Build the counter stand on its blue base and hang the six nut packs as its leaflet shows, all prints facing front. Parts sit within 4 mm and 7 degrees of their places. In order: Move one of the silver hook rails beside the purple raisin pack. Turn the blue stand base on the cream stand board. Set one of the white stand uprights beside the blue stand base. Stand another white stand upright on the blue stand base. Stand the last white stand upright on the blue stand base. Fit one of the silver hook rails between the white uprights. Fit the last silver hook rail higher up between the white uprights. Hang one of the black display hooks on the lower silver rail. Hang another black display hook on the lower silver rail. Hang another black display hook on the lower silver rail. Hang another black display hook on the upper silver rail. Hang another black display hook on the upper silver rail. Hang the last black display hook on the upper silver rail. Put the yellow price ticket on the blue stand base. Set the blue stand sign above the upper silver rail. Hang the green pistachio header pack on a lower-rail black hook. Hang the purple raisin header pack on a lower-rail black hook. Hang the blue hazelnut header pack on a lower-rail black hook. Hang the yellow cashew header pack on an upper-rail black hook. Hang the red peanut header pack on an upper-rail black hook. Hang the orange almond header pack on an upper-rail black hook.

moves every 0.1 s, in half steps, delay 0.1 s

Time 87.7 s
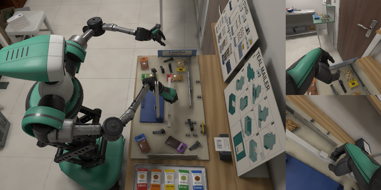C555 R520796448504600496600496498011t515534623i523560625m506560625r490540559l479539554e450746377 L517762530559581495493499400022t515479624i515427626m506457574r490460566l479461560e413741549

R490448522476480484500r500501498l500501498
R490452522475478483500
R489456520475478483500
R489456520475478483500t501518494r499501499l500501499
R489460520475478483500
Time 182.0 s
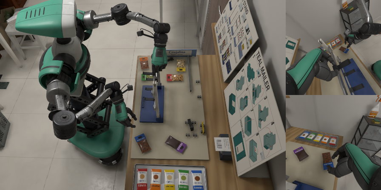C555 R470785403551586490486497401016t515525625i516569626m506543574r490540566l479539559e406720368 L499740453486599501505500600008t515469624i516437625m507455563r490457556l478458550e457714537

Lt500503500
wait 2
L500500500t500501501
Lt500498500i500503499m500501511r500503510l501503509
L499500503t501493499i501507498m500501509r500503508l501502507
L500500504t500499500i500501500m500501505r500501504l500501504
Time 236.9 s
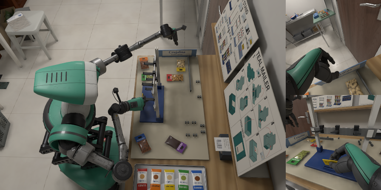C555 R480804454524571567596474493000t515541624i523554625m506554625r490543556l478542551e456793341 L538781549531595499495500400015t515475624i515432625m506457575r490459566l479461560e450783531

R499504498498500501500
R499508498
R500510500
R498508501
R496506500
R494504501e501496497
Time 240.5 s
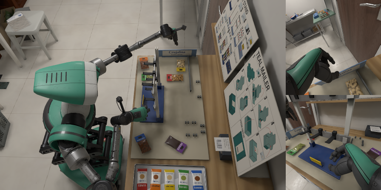C555 R479793426498580559599492515013t515533624i523561625m506561625r490541565l478539558e437777312 L538781549531595499495500400015t515475624i515432625m506457575r490459566l479461560e450783531

R521478443477472497500
R530480443477472497500
R542486447478470494500
R552492449480470494500
R562498451479470492500
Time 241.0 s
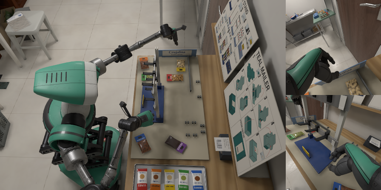C555 R487788410488591539591494542013t515533624i523561625m506561625r490541566l479539559e434774310 L538781549531595499495500400015t515475624i515432625m506457575r490459566l479461560e450783531

R566504452478470490500
R568508455479470487500
R568510455481472486500e520496515
R568512455483474486500
R567514458483474486500
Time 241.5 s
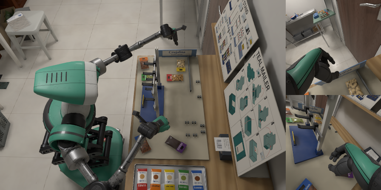C555 R506790397490598518575495565013t515533624i523561625m506561625r490541566l479539559e439774314 L538781549531595499495500400015t515475624i515432625m506457575r490459566l479461560e450782531

R564516461483474486500
R560514463483476486500
R552510469486480489500
R539508474490486491500
R520504487493492494500
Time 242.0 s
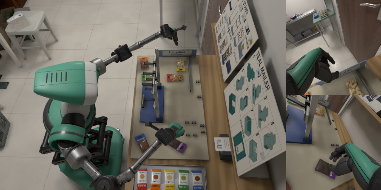C555 R523794386500600502558498581013t515533624i523561625m506561625r490541566l479539559e446774320 L538781549531595499495500400015t515475624i515432625m506457575r490459566l479461560e450782531

hold
R500500500499500498500
hold
R498496501 L500498500
R498482501e501504506 L497482499e505498487
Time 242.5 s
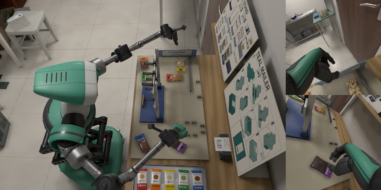C555 R524795385501600501557499582013t515533624i523561625m506561625r490541566l479539559e446774321 L538781549531595499495500400015t515475624i515432625m506457575r490459566l479461560e450782531

R496462500501500497500e502502519 L496462500499500498500e508486473
R496448500e499494527 L494446501e505468467
R496444500e501484532 L496444500e506460465
R498456501e501484532 L498456501e505462465
R503464501e498480531 L504466500e502462469
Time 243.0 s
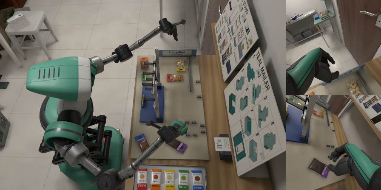C555 R523781385502600501557497582013t515533624i523561625m506561625r490541566l479539559e446772328 L537768549532595498495500400015t515475624i515432625m506457575r490459566l479461560e452774522

R504472500e496480530 L504472500e500464470
R502486499499500503500e495488528 L502486499e498474470
R500502500e498502520 L502500499501500502500e501494478
Re500508509 L502506499e503504488
hold
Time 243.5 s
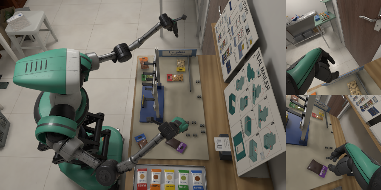C555 R524778385501600501557499582013t515533624i523561625m506561625r490541566l479539559e445770334 L538765549531595498495500400015t515475624i515432625m506457575r490459566l479461560e453769516

R502494499
hold
Li500498500
Lt500507502i500491502m500500508
Lt500519502i502479502m499492527
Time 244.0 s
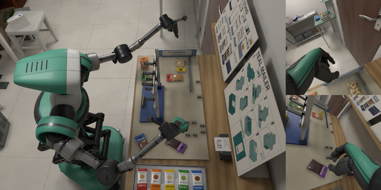C555 R524778385501600501557499582013t515533624i523561625m506561625r490541566l479539559e446770334 L538765549531595498495500400016t515475624i515431626m506457575r490459566l479461560e453769516

Lt500530500i506470500m498465546
Lt500529497i505473497m499444540
Lt500520496i506483496m501451521
Li504493498m502468504
Lt500504499m502486500
